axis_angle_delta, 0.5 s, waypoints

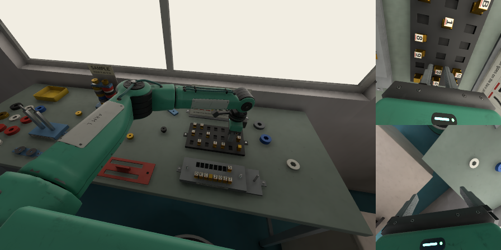R 429 -549 232, 0 -1 -100, 58 81 -1, 110. L 607 -110 37, 0 0 -100, 100 -1 0, 30. Base. Camera 135 10 573, 69 12 -72, 17 -99 0

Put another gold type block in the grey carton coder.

right position: 0.0 0.0 -0.1
left position: 0.1 -0.1 -0.2; rotation: -1.00 -0.02 0.00 0.4; gripper: 0.9
base: 0.0 0.0 0.0
